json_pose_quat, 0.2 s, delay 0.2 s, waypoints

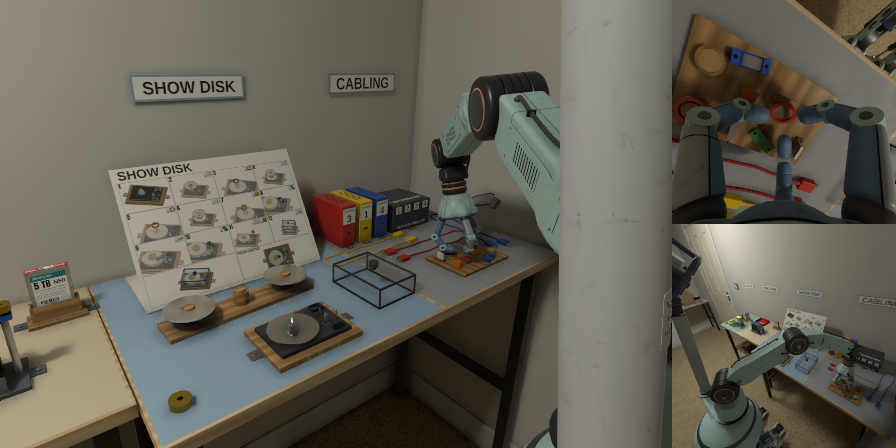R 443 -378 31, -28 -1 -96, 0 100 -1, 36, tips 0 -26 133, 22 13 132, -22 13 132. Base. Camera -146 457 464, 75 -56 -35, -60 -80 0
{"arm": {"position": [0.443, -0.378, 0.031], "rotation": [0.139, 0.000, -0.990, 0.003], "gripper": 0.036, "thumb": [0.000, -0.026, 0.133], "index": [0.022, 0.013, 0.132], "middle": [-0.022, 0.013, 0.132]}, "base": [0.000, 0.000, 0.000]}

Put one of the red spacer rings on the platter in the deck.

{"arm": {"position": [0.436, -0.378, 0.016], "rotation": [0.138, 0.005, -0.990, 0.004], "gripper": 0.037, "index": [0.023, 0.013, 0.132]}}
